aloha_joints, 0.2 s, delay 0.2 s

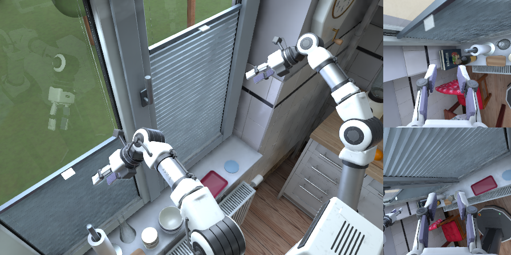R joints 161 18 52 17 -79 15, 616 -329 1512, 52 46 -72, -22 -74 -63, 38. L joints 159 -10 71 -33 -72 -1, 618 297 1413, 31 62 -72, -8 -74 -67, 39. Torso joints 711. Camera 123 361 2169, 50 -41 -76, -61 -79 2
[2.771, -0.168, 1.242, -0.577, -1.253, -0.010, 0.40, 2.810, 0.306, 0.909, 0.290, -1.378, 0.263, 0.40, 0.711]

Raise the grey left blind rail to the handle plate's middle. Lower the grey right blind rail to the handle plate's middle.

[2.781, -0.215, 1.434, -0.875, -1.039, 0.161, 0.40, 2.829, 0.285, 0.956, 0.482, -1.128, 0.366, 0.40, 0.711]
